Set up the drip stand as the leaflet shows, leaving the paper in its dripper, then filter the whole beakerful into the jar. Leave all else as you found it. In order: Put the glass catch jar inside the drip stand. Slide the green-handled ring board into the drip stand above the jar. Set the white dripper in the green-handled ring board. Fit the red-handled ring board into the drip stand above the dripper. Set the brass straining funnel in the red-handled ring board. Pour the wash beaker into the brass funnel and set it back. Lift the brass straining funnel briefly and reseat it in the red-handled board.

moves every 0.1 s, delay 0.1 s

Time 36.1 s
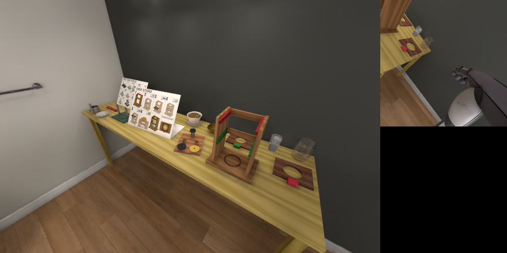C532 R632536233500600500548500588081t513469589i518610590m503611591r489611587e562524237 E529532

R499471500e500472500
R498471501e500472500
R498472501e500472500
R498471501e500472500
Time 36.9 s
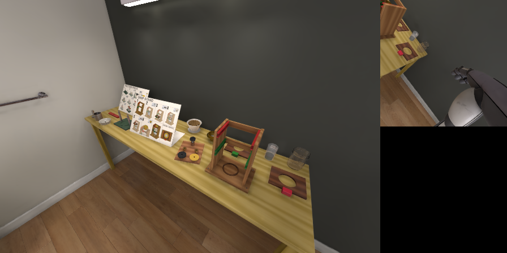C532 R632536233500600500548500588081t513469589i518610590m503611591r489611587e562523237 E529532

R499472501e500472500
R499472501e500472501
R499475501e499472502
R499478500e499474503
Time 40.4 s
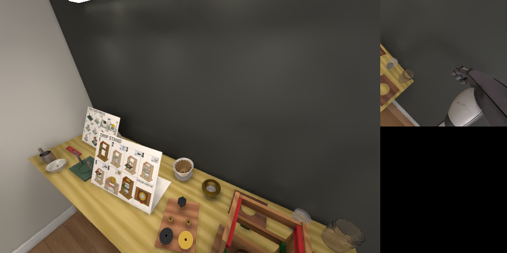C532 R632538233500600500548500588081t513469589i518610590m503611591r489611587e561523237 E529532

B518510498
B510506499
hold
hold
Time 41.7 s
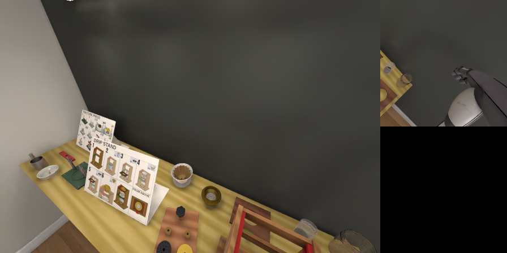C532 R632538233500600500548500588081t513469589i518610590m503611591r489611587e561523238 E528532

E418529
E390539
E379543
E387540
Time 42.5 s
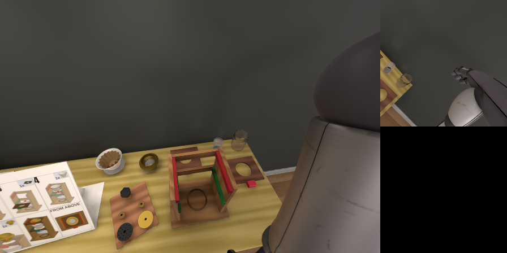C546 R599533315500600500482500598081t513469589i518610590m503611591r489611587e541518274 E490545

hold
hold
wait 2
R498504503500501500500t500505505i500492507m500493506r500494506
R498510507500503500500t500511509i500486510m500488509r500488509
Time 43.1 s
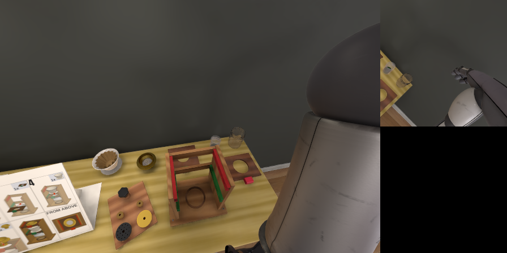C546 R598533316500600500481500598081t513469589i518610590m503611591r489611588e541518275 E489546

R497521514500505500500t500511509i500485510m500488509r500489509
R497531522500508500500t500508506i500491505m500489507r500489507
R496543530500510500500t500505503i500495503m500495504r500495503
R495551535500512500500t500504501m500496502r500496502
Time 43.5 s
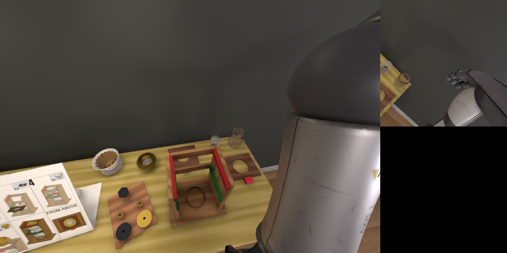C546 R598540321499600500486500599081t513480599i518596600m503597601r489598598e538519278 E489546

R494556538500513499500t500503501
R493558538500513499500t500509502i500491503m500494501r500499501
R492558538500513499500t500498500i500500499m500499500
R491558538500513500500t500504501i500497501m500498501
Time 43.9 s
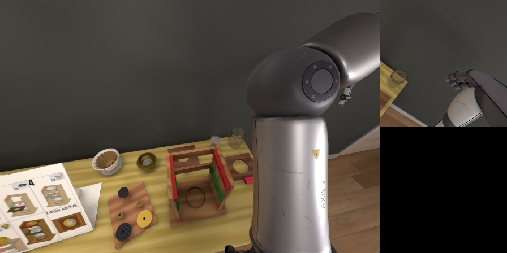C546 R596557333500600500500500600081t513487601i518590603m503593603r489595599e531526286 E489546

R490558537500513500500t500514503i500494502m500496501
R488558537500512500500t500499500i500503499m500502500
R487558536500512500500
R485558535501513500500
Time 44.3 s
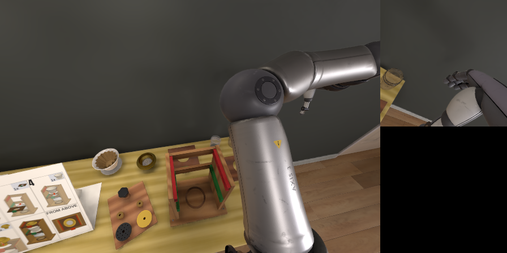C546 R593576346500600500514501599081t513491603i518589603m503592603r489595599e525535293 E489546

R483558534501514500500
R482558533501514500500t500499499
R480558533500514499500
R479558532500514499500
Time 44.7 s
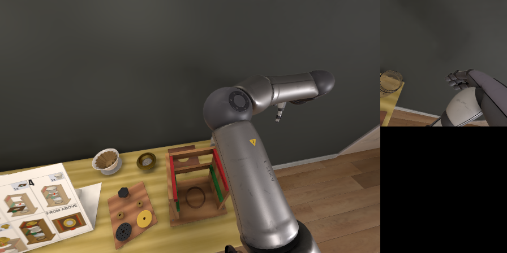C546 R588595357500600500529500596081t513485601i518594601m503595603r489595599e519545299 E489546

R477558532500515500500
R476559531500515500500
R476559530501515500500
R478559529501515500500
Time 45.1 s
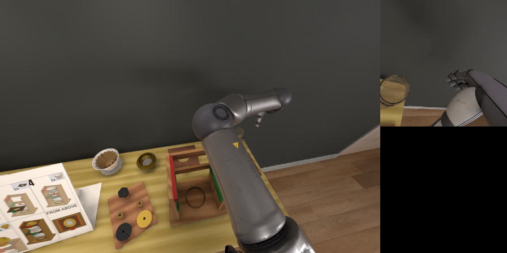C546 R583612366500600499543501590081t513485600i518594601m503595603r489595599e514558303 E489546

R480555526501513500500
R483548523500511500500
R487536517500508500500
R491525512500506500500
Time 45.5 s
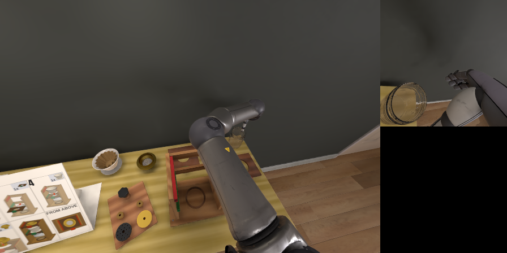C546 R576632376500600499557501582081t513485600i518594601m503595603r489595599e512570305 E489546

R495514506
hold
hold
hold
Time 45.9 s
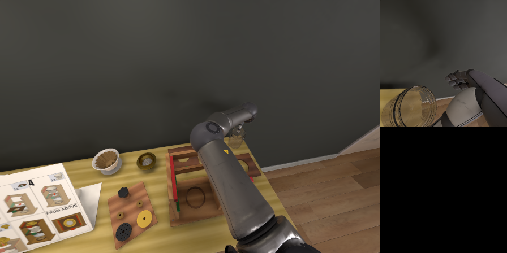C546 R574637379500600500560501580081t513485600i518594601m503595603r489595599e513575306 E489546

hold
hold
R499498499
R499497498
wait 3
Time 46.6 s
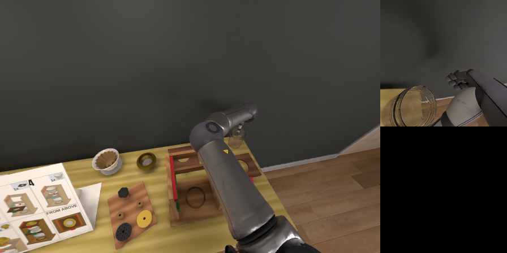C546 R574637378500600500560501580081t513485600i518594601m503595603r489595599e513575306 E489546

hold
R498502499
R497506499
R496513499501500499500
R495519499
R495524499
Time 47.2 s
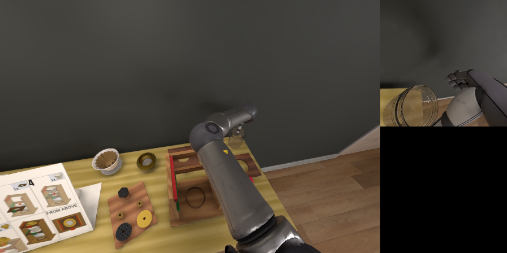C546 R574638378500600500560501580081t513485600i518594601m503595603r489595599e513575306 E489546

R496525499
R498523499
R498519499
R499514499
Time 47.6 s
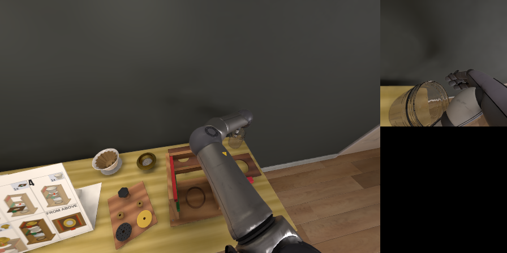C546 R573646379500600500560499580081t513485600i518594601m503595603r489595599e513579306 E489546

R499509499
hold
hold
hold
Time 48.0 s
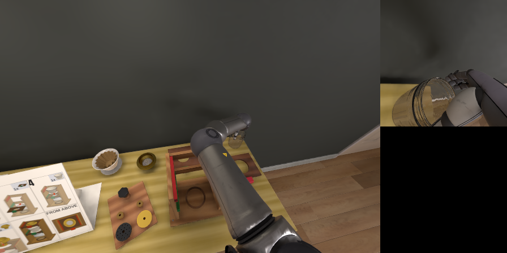C546 R572651378500600500560500580081t513485600i518594601m503595603r489595599e513581306 E489546

hold
Rt500504502i500496502m500495502r500495503
hold
Rt500504502i500497502m500495502r500495502
Rt500503502i500497502m500496501r500494501
Ri500497502m500496501r500494500
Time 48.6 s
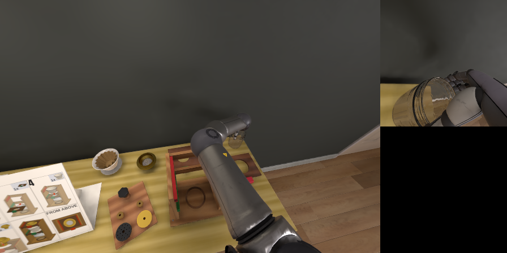C546 R572651379500600500560499580081t513488602i518591603m503590605r489591602e513582306 E489546

Rt500503502i500496502m500494501r500495500
Rt500499500i500495501m500495500r500495500
Rm500496500r500495500
Rt500499500i500501500m500496500r500495500
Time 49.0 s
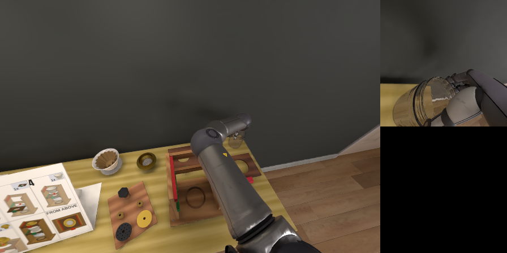C546 R572651379500600500560499580081t513489603i518587605m503584606r490584602e513581306 E489546

Rm500495500r500495500
Rr500495500
Rt500510503i500492502m500499500r500499500
Rt500526505i500483503m500495500
Rt501541503i499475503m500490500
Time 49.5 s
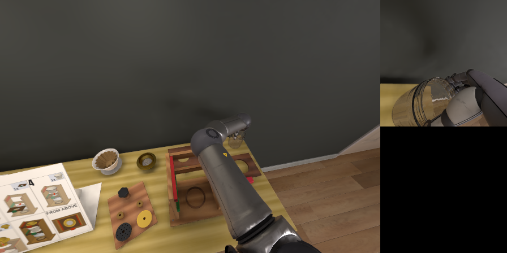C546 R572651379500600500560499580081t513488603i518587605m503581605r490577602e513582306 E489546

Rt501543500i499477501m500487499
R499499499t502543500i499475500m500483499r500497500
R499496499t502540499i499474500r500493500
R499492499t501539499m501482498r500492500e497501499
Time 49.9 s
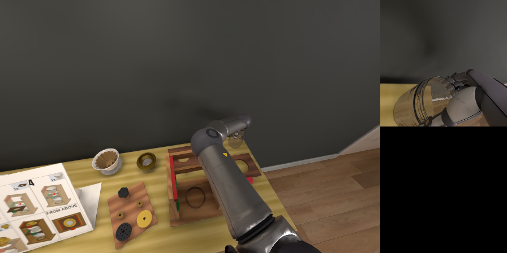C546 R572651379500600500560500580074t513496605i518583605m503582605r489578602e513581306 E489546

R500485498e497495499
R500478497e494492498
R501470493500498500500
R502464489500497500500
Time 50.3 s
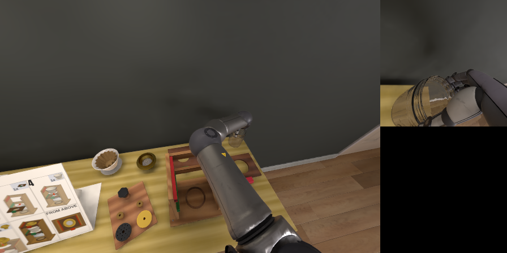C546 R572647378500600500560500580072t513496605i518582605m503581605r489575602e512580305 E489546

R504457484500495500500t500539499r501497500e496464496
R506453480500493500500e500451494
R507451476500491500500e504442491
R508451475500489500500e510440489
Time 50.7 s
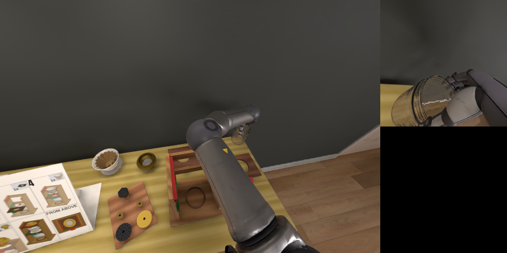C546 R574634373500600500555500583073t513496605i518582605m503581605r489575602e511571304 E489546

R508455476500489500500t499538499r501496500e513443487
R506461480500489500500e514453487
R505470484500491500500e511466489
R503478489500493500500
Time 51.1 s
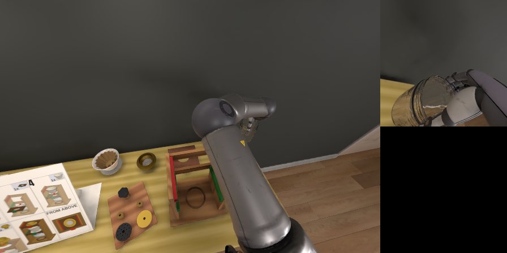C546 R577620367500600501545499589073t513496605i518582605m503581605r489575602e514553301 E489546

R502486493
R500492497500498500500
hold
R499497499
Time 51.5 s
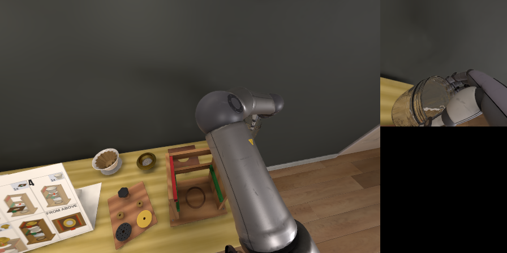C546 R578616365500600501541499591073t513496605i518582605m503581605r489575602e516547299 E489546

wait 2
B498501500
B491504500
B482508500
Rt499537499i499475500m502483499 B472512500
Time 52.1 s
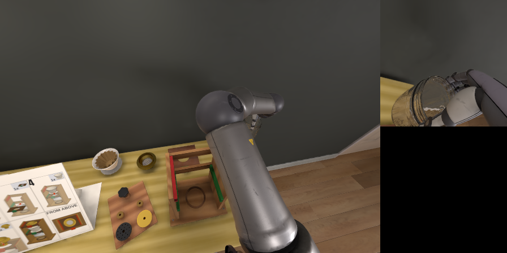C546 R578616365500600500540500591073t513496605i518582605m503581605r489575602e515547297 E489546

B462516500
B454519500
B447522499
B442525499
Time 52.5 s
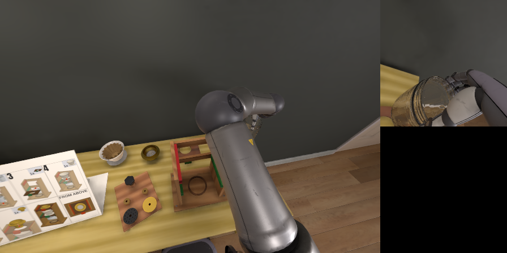C546 R577616364500600500540500591073t511496605i519581605m504580605r490575602e515547297 E489546

B438527500
B436528500
Rt502537500i498476500 B435528500
B435528499
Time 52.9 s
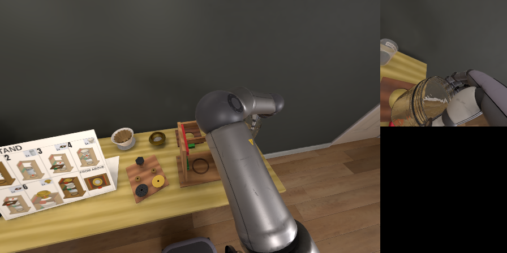C546 R577616365500600501540499591073t511496605i519581605m504580605r490575602e516547298 E489546

B437527499
B440526499
B445524500
B452521500
